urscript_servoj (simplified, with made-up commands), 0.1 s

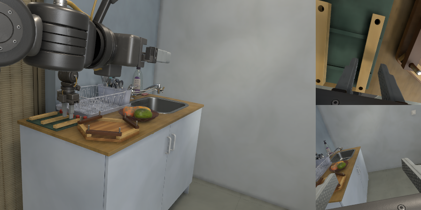R joints 98 70 -107 111 5 18 -92, 589 -252 1287, 52 85 -9, 85 -52 0, 110. L joints 75 86 -109 118 -59 -16 -8, 284 521 911, 0 0 -100, 81 -58 0, 36. Torso joints 857. Base. Camera 568 -764 1311, 13 96 -24, 99 -11 9
right: servoj([1.7098, 1.2172, -1.8745, 1.9364, 0.0841, 0.3064, -1.6119])
right: rq_move(0)
left: servoj([1.3021, 1.5064, -1.9085, 2.0623, -1.0286, -0.2864, -0.1417])
left: rq_move(172)
set_torso([0.857])
set_base([0.000, 0.000, 0.0000])

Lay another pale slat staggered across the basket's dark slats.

left: servoj([1.2947, 1.5013, -1.9125, 2.0549, -1.0168, -0.2885, -0.1460])
set_base([0.000, 0.000, 0.0002])
